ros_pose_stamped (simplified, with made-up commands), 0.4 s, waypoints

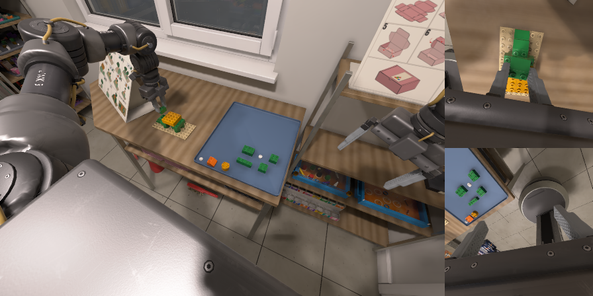R 468 -131 286, -5 21 -98, -32 -93 -18, 110. L 519 595 108, 0 0 -100, 100 -2 0, 30. Camera 115 39 625, 53 31 -79, 51 -86 0
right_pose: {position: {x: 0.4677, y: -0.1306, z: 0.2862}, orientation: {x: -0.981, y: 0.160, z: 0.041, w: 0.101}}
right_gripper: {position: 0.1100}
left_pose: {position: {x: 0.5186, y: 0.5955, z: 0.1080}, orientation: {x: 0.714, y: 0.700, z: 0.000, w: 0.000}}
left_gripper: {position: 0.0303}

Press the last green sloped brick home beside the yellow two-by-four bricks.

right_pose: {position: {x: 0.4679, y: -0.1309, z: 0.2861}, orientation: {x: -0.981, y: 0.160, z: 0.042, w: 0.101}}
left_pose: {position: {x: 0.5188, y: 0.5956, z: 0.0987}, orientation: {x: 0.680, y: 0.733, z: 0.000, w: 0.000}}
left_gripper: {position: 0.0014}
